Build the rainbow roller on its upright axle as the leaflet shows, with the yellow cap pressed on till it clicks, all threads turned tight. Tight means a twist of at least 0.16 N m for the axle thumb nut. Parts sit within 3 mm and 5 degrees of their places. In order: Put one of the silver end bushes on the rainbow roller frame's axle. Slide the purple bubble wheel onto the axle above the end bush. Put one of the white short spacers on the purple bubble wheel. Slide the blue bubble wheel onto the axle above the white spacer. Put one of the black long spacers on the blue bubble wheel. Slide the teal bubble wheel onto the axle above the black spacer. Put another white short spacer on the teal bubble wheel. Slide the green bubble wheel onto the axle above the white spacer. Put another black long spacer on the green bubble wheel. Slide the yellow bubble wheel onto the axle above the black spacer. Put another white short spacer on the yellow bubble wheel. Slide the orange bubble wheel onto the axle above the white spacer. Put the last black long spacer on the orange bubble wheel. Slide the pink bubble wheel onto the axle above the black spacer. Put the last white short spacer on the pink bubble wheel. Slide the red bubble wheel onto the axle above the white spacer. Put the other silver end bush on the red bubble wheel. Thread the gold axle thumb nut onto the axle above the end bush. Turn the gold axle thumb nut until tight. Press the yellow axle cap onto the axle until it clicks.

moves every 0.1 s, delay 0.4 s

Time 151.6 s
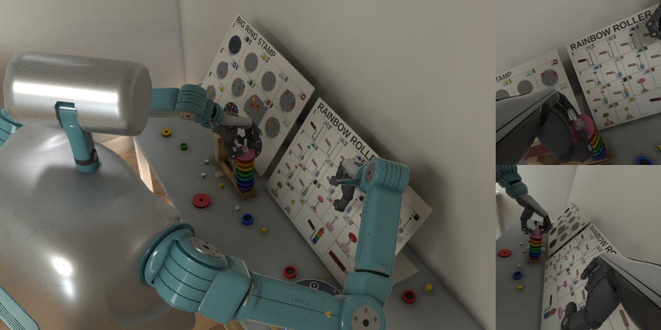C546 R553745456469595504511500599033t516514609i515580609m507544574e548727367 L501757503521595478428500430016t517475607i517433608m507456574e403729514

L469526491
L471536482
L473539479
L473539478e473512489
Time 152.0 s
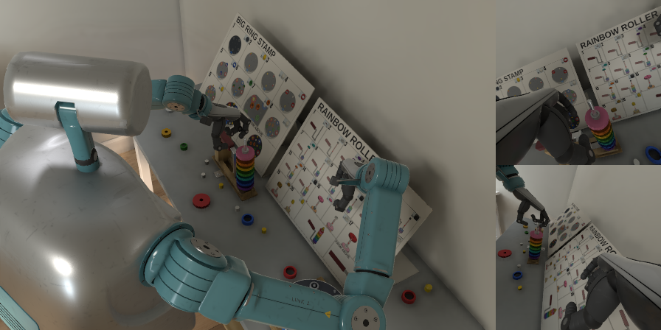C546 R553745457469595504511500599033t516514609i515580609m507544574e548727367 L491757508522595478428500430029t516484607i516423608m507456574e392728516

L474540478
L479539482
L485537487
L492529494
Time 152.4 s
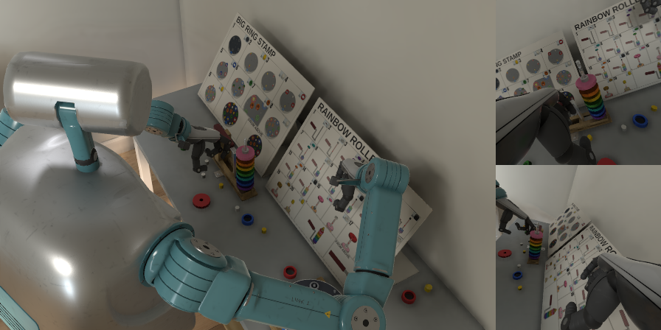C546 R553745456469595504511500599033t516514609i515580609m507544574e548727367 L478773499522595478428500430031t516485608i516421608m507456574e379734511

L497519498
L500509500
L500503500
hold
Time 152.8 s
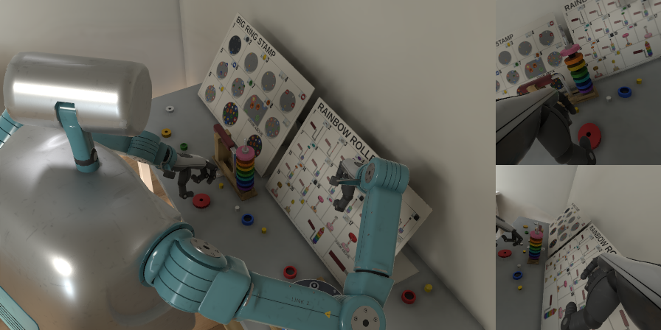C546 R553745456469595504511500599033t516514609i515580609m507544574e548727367 L471788494522595478428500430031t516485608i516421608m507456574e372739506

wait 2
L501505499
L502510497
L503510497
L502508498
